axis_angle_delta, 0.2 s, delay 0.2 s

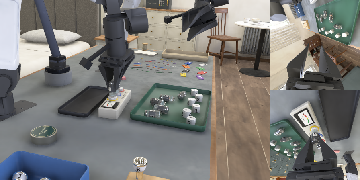R 301 -104 71, 0 23 -97, -100 -2 0, 21. L 437 165 210, 19 -85 -49, 36 52 -77, 38. Camera 695 -771 344, -40 85 -34, 90 44 4

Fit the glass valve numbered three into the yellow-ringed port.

right position: 0.0 0.0 -0.5; rotation: -0.56 0.72 0.41 0.3; gripper: 1.1
left position: 0.0 0.0 0.0; rotation: 0.14 0.70 -0.70 0.1
